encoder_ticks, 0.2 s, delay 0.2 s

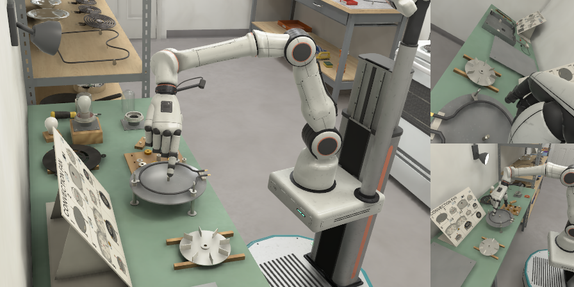R joints 20 18 87 13 90 -123, 616 -53 154, 1 1 -100, 40 92 2, 99, tips 22 -16 175, 21 147 177, 9 62 105, -14 57 94, -30 55 86. Torso joints 385. Base. Camera 1146 1112 919, -44 -76 -48, -88 47 8
2274,2248,3040,2191,3077,645,99,22,-16,175,21,147,177,9,62,105,-14,57,94,-30,55,86,385,0,0,2048

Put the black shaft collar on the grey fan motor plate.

2293,2240,3052,2197,3069,646,74,22,4,177,21,132,178,9,62,105,-15,57,94,-30,56,85,385,0,0,2048
